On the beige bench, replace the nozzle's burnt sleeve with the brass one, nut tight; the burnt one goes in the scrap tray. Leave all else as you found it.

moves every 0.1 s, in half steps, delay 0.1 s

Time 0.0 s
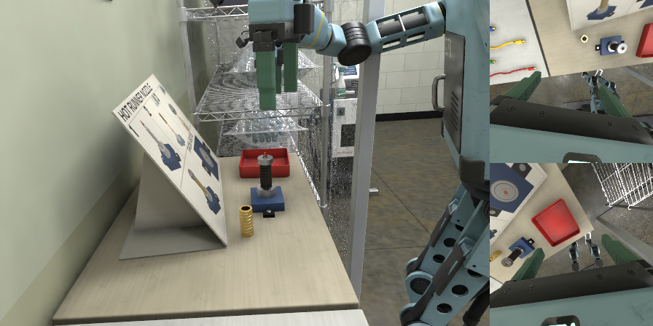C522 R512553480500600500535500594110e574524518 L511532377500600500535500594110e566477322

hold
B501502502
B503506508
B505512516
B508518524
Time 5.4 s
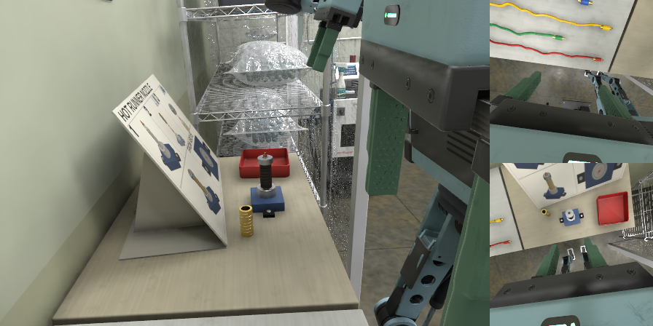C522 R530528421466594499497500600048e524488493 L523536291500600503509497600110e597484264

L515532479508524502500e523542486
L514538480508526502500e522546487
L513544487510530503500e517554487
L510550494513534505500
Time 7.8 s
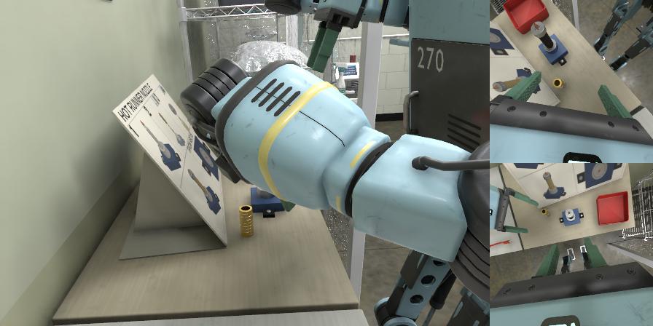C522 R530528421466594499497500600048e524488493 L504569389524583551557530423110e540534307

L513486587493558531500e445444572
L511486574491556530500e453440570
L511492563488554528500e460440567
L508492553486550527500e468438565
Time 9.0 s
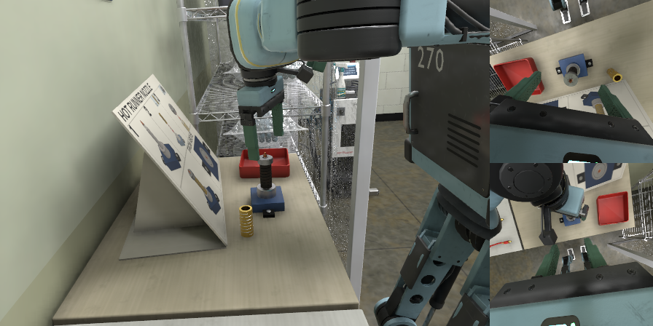C522 R530528421466594499497500600048e524488493 L507565419505600505450507413110e524501343

L497498505493512508500e501480517
L499498502495508504500
L497498501496504502500
L498502499499502502500
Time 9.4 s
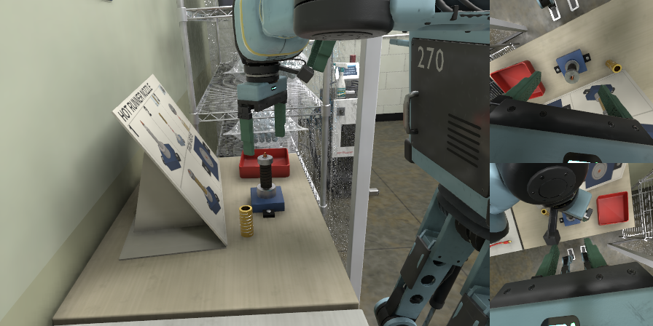C522 R530528421466594499497500600048e524488493 L506565420500600500443500418110e524498346

hold
L500500500
hold
L500502500500502500460
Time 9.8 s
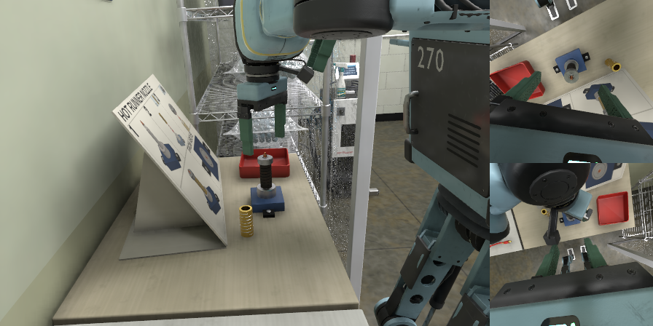C522 R530528421466594499497500600048e524488493 L506565420500600500443500418110e524498346

L500508500500508500460
L500516500500516500460
L498526499500526500460
L497534501500534500500
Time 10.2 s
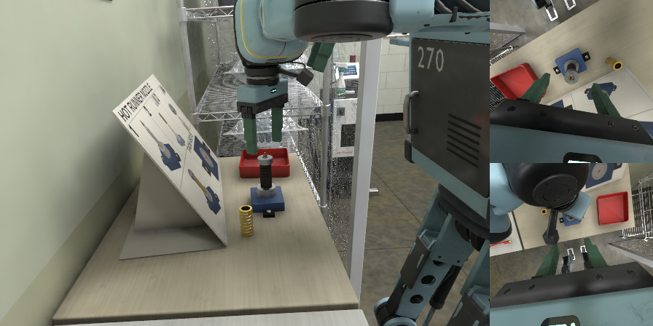C522 R530528421466594499497500600048e524488493 L506567420500600500436500423065e524500346

L497536501500538500500e500516504
L500534500500536500500
L500526500500528500500
L500518500500520500500
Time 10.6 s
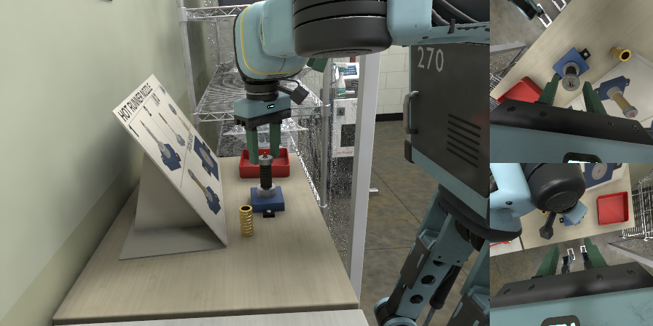C522 R530528421466594499497500600048e524488493 L505575420500600500417500445046e524504347

L500508500500510500500
hold
hold
L500500500500500500460
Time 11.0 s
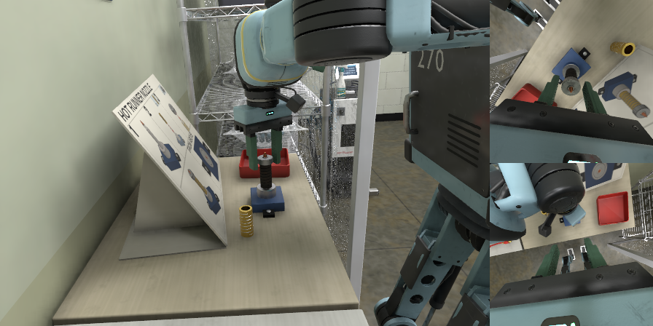C522 R530528421466594499497500600048e524488493 L505576420500600500414500449046e524505347

L500500500500500500460
L500500500500500500462
hold
hold
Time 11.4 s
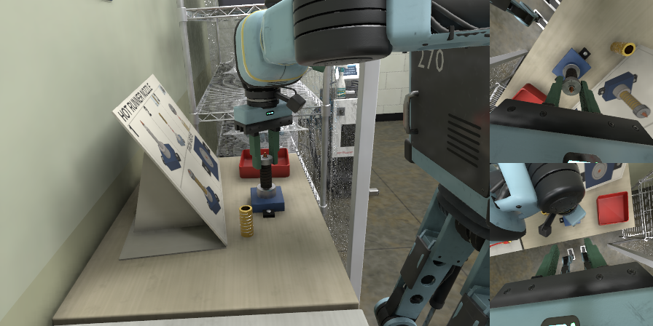C522 R530528421466594499497500600048e524488493 L506576420500600500414500449031e524505347

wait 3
L498500499500454500500
L498500499500410500500e500496500
L498500499500394500500
L498500499500394500500
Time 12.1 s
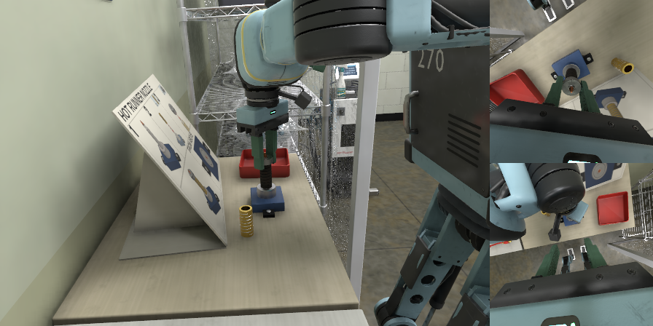C522 R530528421466594499497500600048e524488493 L506576420500600500461500408031e524504347

L500500500500392500500e500496500
L500500500500392500500
L500500500502394501500
L500500500502394501500e500496500
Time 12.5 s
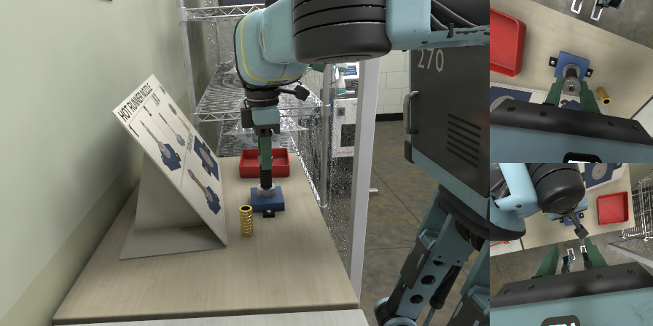C522 R530528421466594499497500600048e524488493 L506576420500600500539500408031e524504347

L500500500500392500500
L500500500502392501500
L500500500502392501500e500496500
L499500502502392501500
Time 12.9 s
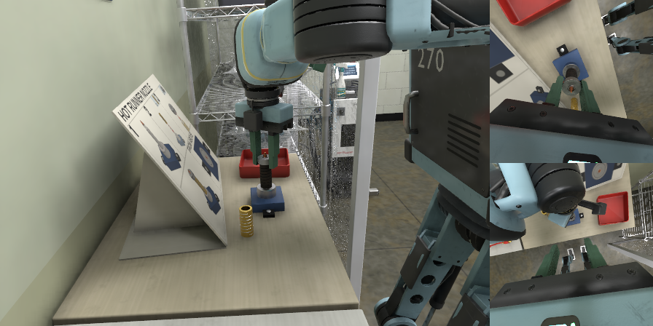C522 R530528421466594499497500600048e524488493 L506576420500600500590500456031e524504347

L499500502502394501500
L499500502502394501500e500496500
L497500501502392501500
L497500501502392501500
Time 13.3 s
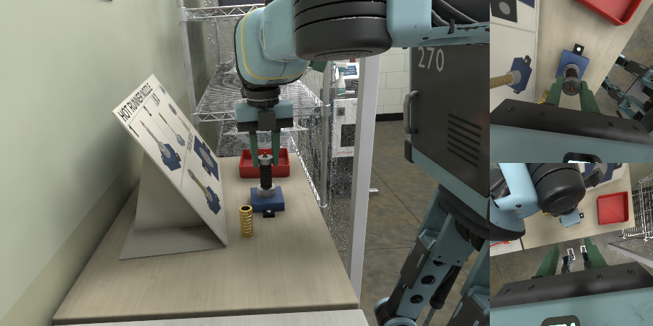C522 R530528421466594499497500600048e524488493 L506576420500600500594500534031e524503347

L497500501502392501500e500494500
L497500501500394500500
L497500501500394500500
L497500501500392500500e500494500
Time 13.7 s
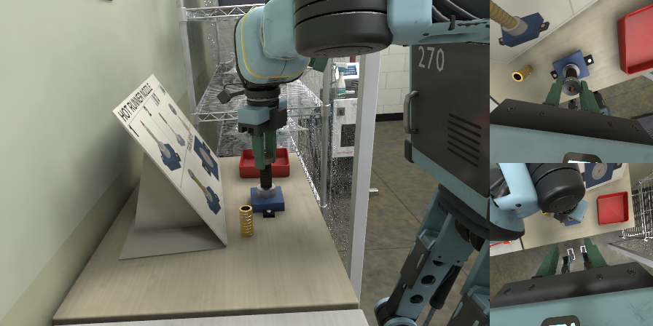C522 R530528421466594499497500600048e524488493 L506576420500600500541500591031e524503347

L497500501502392501500
L497500501502392501500
L497500501500392500500e500494500
L497500501502392501500
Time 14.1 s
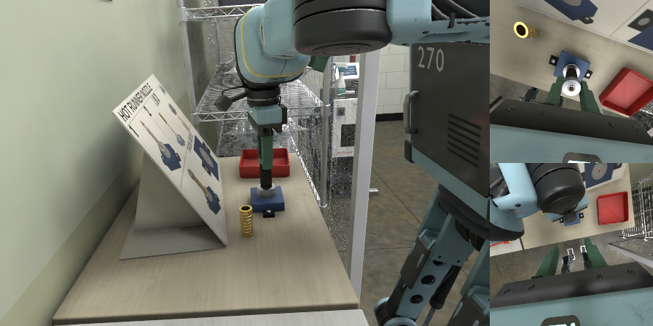C522 R530528421466594499497500600048e524488493 L506576420500600500462500593031e524501348

L497500501502394501500
L498500499502394501500e500492500
L498500499502392501500
L498500499500400500500
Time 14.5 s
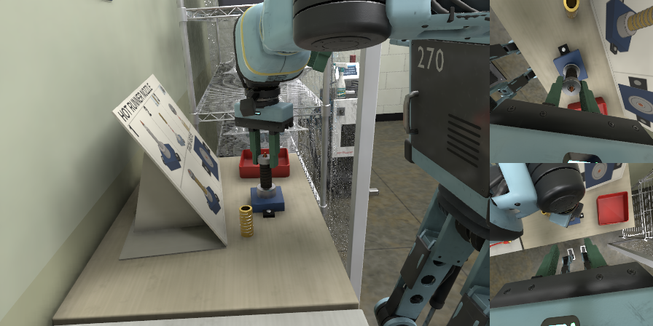C522 R530528421466594499497500600048e524488493 L506576420501600500407501537031e524500348

L498500499499438502500
L498500499499478502510
hold
hold
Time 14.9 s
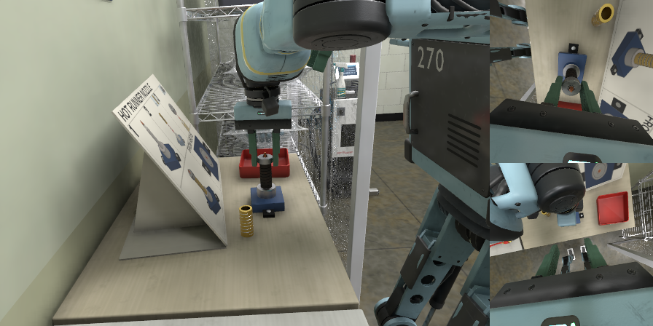C522 R530528421466594499497500600048e524488493 L505576420500600500400500510041e524500348

L500500500500500500500
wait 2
L502500501500546500500e500498500
L502500501500592500500
L500500500500610500500
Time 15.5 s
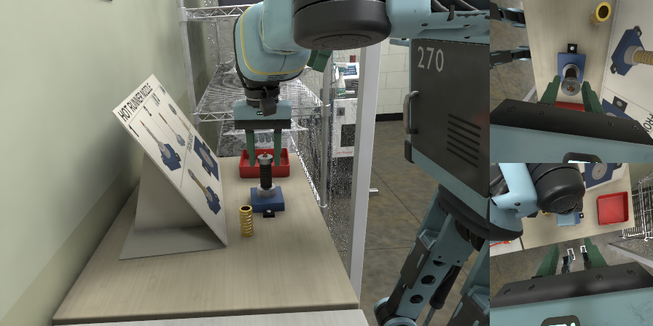C522 R530528421466594499497500600048e524488493 L506576420500600500409500542041e524500348

L500500500500612500500e501504498
L500500500500612500500
L500500500500610500500
L500502500498610499500e500502500
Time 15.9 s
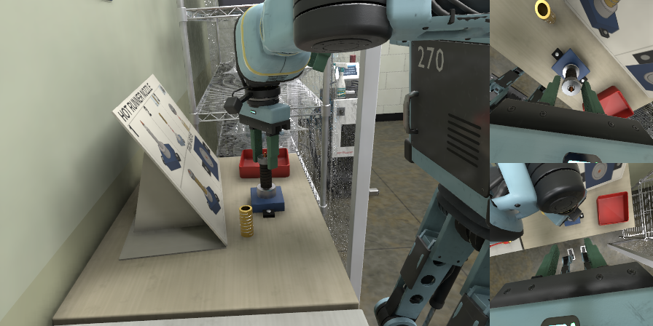C522 R530528421466594499497500600048e524488493 L505576420500600500461500592041e524502347

L500500500500610500500
L500500500500612500500
L500500500500612500500e500502500
L500500500499610502500
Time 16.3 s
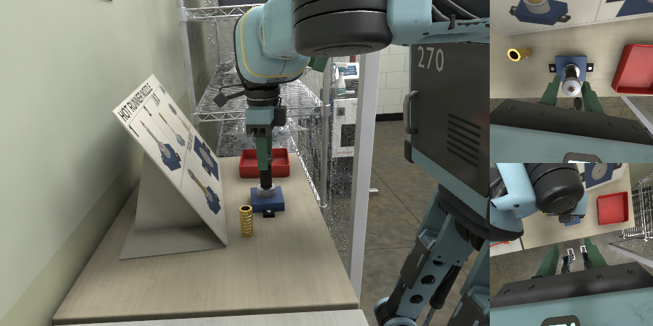C522 R530528421466594499497500600048e524488493 L506576420500600500542499591041e524502347

L500500500499610502500
L502502501498612499500e499502502
L500498500498612499500
L500498500500610500500
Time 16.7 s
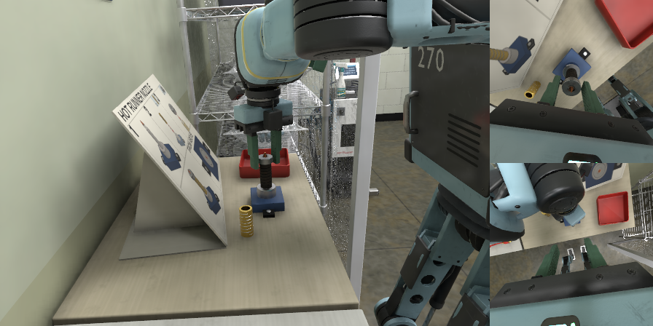C522 R530528421466594499497500600048e524488493 L506576420500600500596500530041e524503347

L500500500500610500500e501502498
L500502500500612500500
L500500500500612500500
L500500500500610500500e500500500
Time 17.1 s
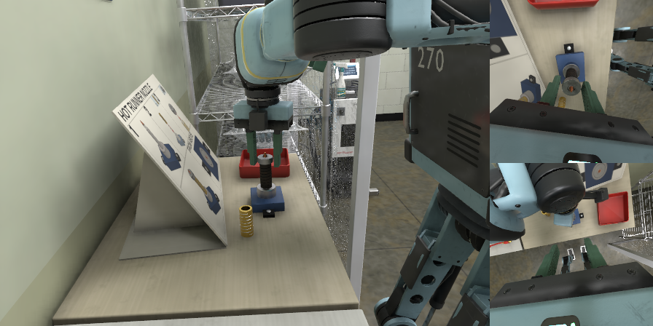C522 R530528421466594499497500600048e524488493 L506576420500600500580500440041e524504347

L500500500499610502500
L502500501499612502500
L502502501500612500500e500502500
L500500500500610500500
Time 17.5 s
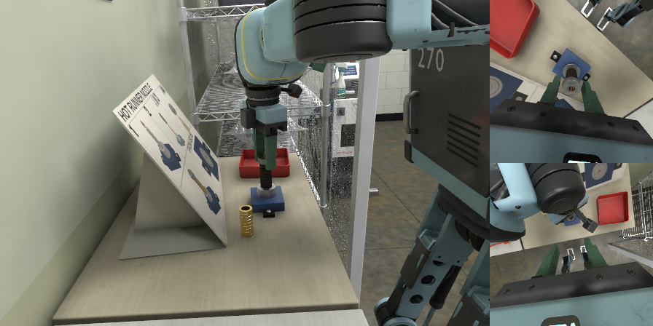C522 R530528421466594499497500600048e524488493 L506576420500600500520500402041e524504347

L498498499500610500500
L500500500498612499500e499500502
L500500500500604500500
L499500502500564500500
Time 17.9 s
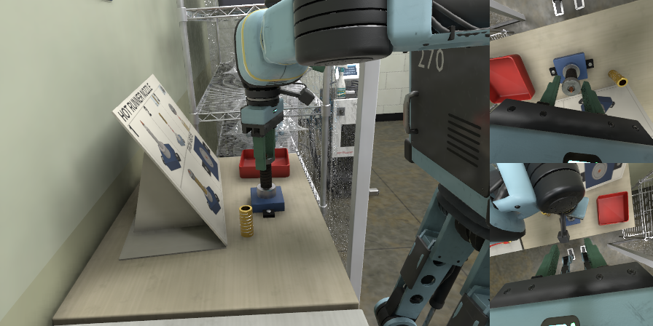C522 R530528421466594499497500600048e524488493 L506576420500600500441500419041e524504347

L500500500500522500500
hold
L500500500500500500460
hold
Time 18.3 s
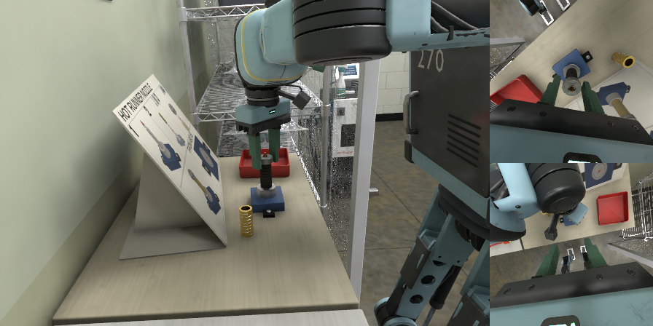C522 R530528421466594499497500600048e524488493 L506576420500600500427500432041e524505347

hold
hold
hold
hold
L502500501500454500500
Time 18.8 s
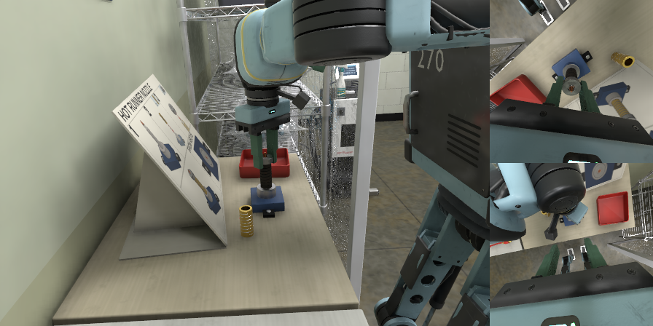C522 R530528421466594499497500600048e524488493 L506576420500600500427500432031e524505347

L502500501500406500500e500494500
L502500501500390500500
L502500501502390501500
L502500501502388501500e500496500
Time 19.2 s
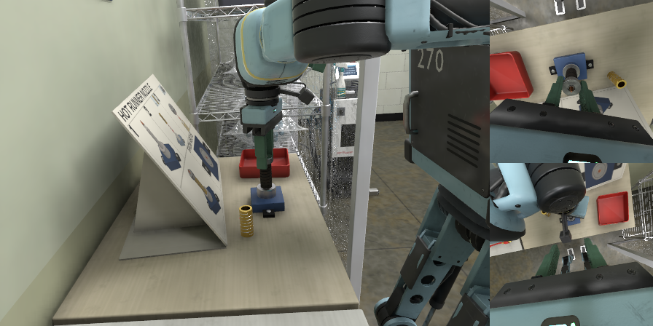C522 R530528421466594499497500600048e524488493 L506576420500600500483500401031e524504347

L502500501502388501500
L502500501502388501500
L502500501502390501500e500498500
L502500501502390501500
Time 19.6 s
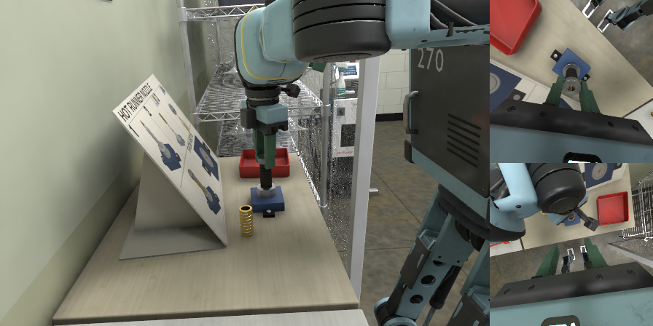C522 R530528421466594499497500600048e524488493 L506576420500600499562500422030e524504347

L502500501502388501500e500496500
L502500501502388501500
L502500501502390501500e500496500
L502500501502390501500
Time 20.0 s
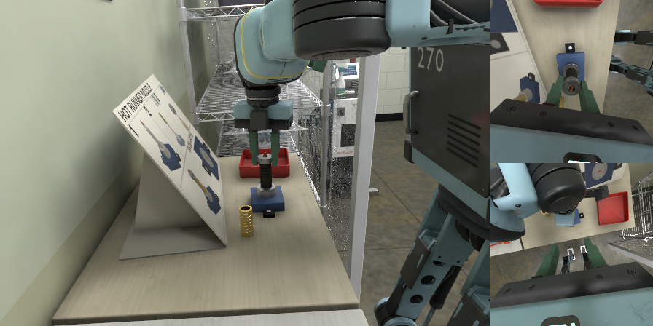C522 R530528421466594499497500600048e524488493 L506576420500600499600500493030e524503347

L502500501502388501500
L502500501502388501500e500494500
L502500501502390501500
L502500501500390500500
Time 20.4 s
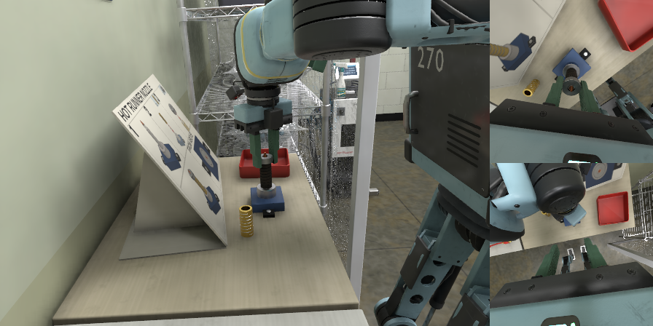C522 R530528421466594499497500600048e524488493 L506576420500600500572500570030e524502347

L502500501500388500500e499496502
L502500501500388500500
L502500501500388500500e501494503
L502500501502388501500
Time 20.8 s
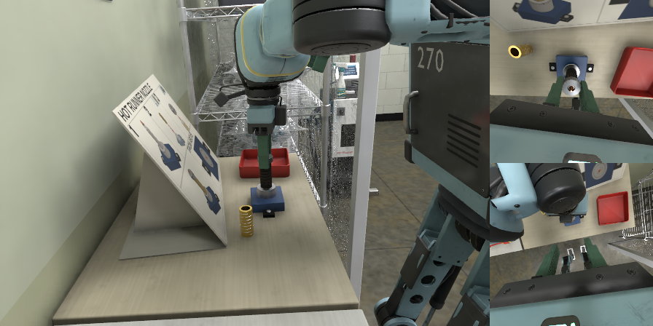C522 R530528421466594499497500600048e524488493 L506576420500600500486500599030e524501348

L502500501502390501500
L502500501502390501500e499494502
L502500501502388501500
L502500501502388501500e500492500
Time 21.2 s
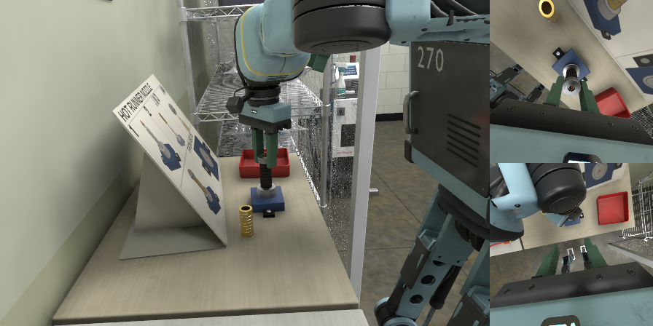C522 R530528421466594499497500600048e524488493 L506576420500600499424500565030e524500348

L502500501502396501500
L502500501502436501500
L502500501502476501511
hold
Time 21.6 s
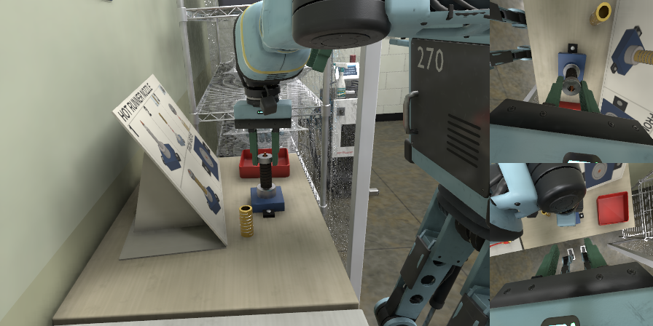C522 R530528421466594499497500600048e524488493 L506575420500600500401500510030e524500348

L500500500
hold
hold
hold
hold
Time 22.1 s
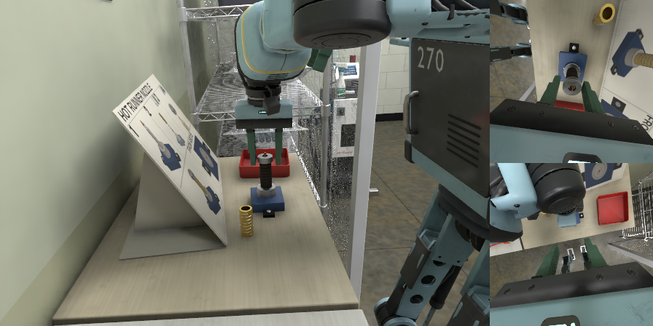C522 R530528421466594499497500600048e524488493 L506576420500600500400500509041e524500348

L500500500500548500500
L500500500500594500500e500502500
L498500499500610500500
L498500499499610502500
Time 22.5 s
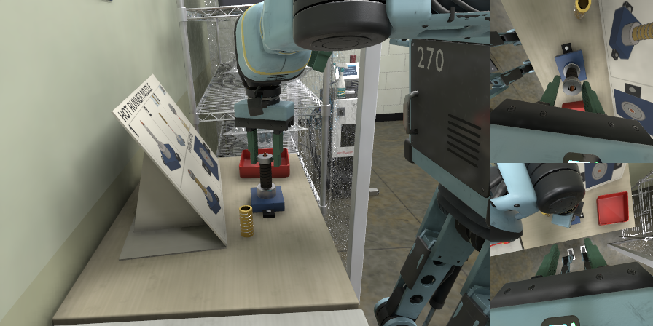C522 R530528421466594499497500600048e524488493 L506575420500600500427500568041e524500347

L500502500497610501500e499504502
L502500501498612499500
L500500500500612500500e500502500
L500500500500610500500
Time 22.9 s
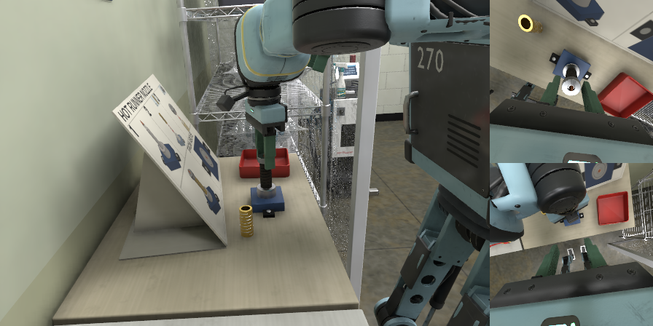C522 R530528421466594499497500600048e524488493 L506575420500600500502500600041e524501347

L500500500500610500500
L500502500498610499500e500504500
L498500499498612499500
L499498502500612500500
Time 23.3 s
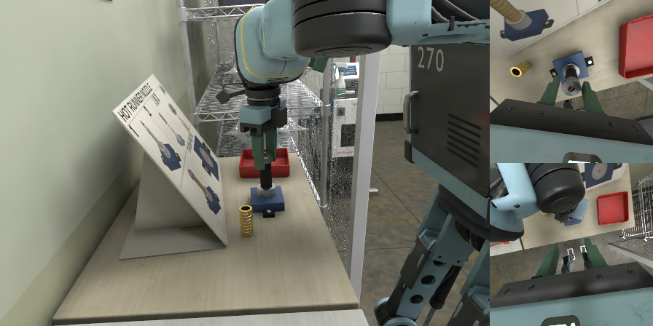C522 R530528421466594499497500600048e524488493 L506576420500600500568500573041e524502347

L500500500500610500500e500500500
L500500500499610502500
L502500501499612502500
L502500501500612500500e500502500
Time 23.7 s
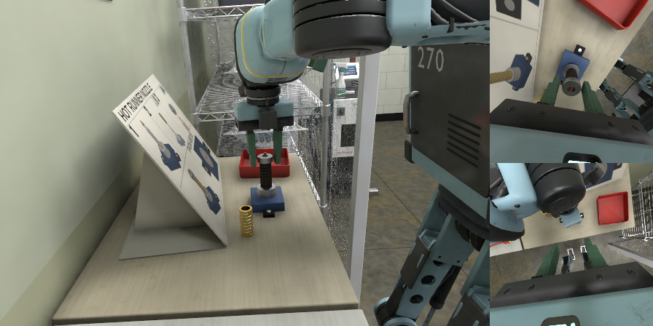C522 R530528421466594499497500600048e524488493 L506576420500600500600500499041e524503347

L500500500500610500500
L498500499500610500500
L501502498498612499500e500500500
L500500500497612501500
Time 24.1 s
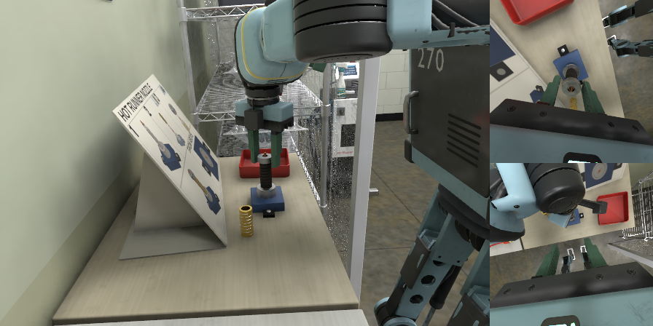C522 R530528421466594499497500600048e524488493 L506576420500600500566500425041e524504347

L499500502500610500500
L500500500500610500500e499502497
L501500498500612500500
L500500500500604500500
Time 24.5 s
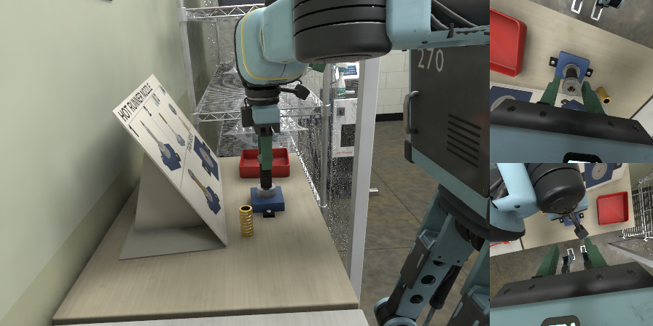C522 R530528421466594499497500600048e524488493 L506576420500600500489500401041e524504347

L500500500500564500500
L500500500500522500500
hold
L500500500500500500460
